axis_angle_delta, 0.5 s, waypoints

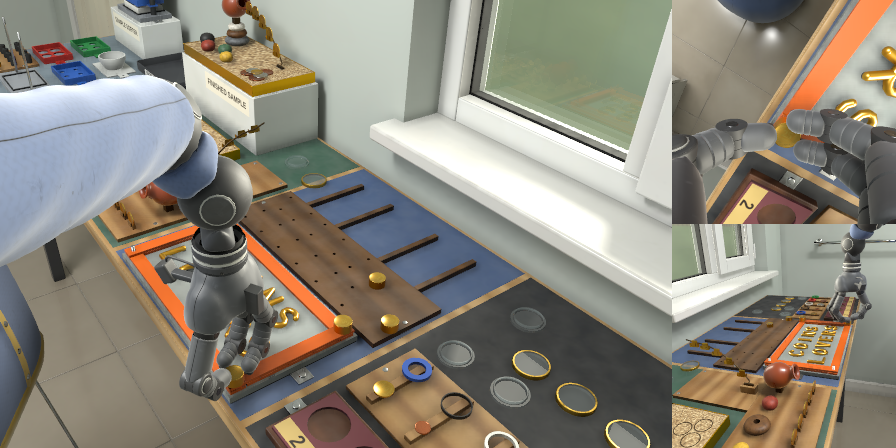R 511 -104 21, -1 0 -100, 47 88 -1, 11, tips 0 -18 157, 15 11 158, -15 20 162. Base. Camera 596 -680 623, 6 83 -55, 100 -6 2

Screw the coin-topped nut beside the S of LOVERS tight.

position: 0.0 0.0 0.0; rotation: 0.44 0.16 0.88 0.4; gripper: 3.0; thumb: 0.0 -0.8 0.1; index: 0.0 1.6 0.2; middle: 0.0 0.6 -0.1
base: 0.0 0.0 0.0
